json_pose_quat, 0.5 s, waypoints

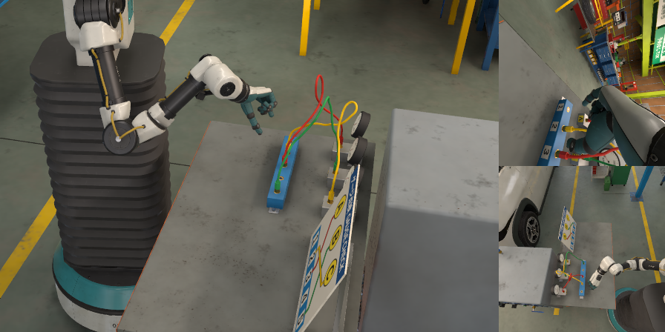R 475 -240 132, 47 -13 -87, 39 92 7, 47, tips 16 4 123, 15 89 124, 6 43 74, -10 40 66, -21 39 59. Base. Camera 412 -1885 1214, 1 80 -60, 100 1 3
{"arm": {"position": [0.475, -0.240, 0.132], "rotation": [0.252, 0.200, 0.947, -0.017], "gripper": 0.047, "thumb": [0.016, 0.004, 0.123], "index": [0.015, 0.089, 0.124], "middle": [0.006, 0.043, 0.074], "ring": [-0.010, 0.040, 0.066], "little": [-0.021, 0.039, 0.059]}, "base": [0.000, 0.000, 0.000]}

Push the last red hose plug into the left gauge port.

{"arm": {"position": [0.429, -0.244, 0.136], "rotation": [0.261, 0.198, 0.944, -0.043], "thumb": [0.016, 0.004, 0.124]}}
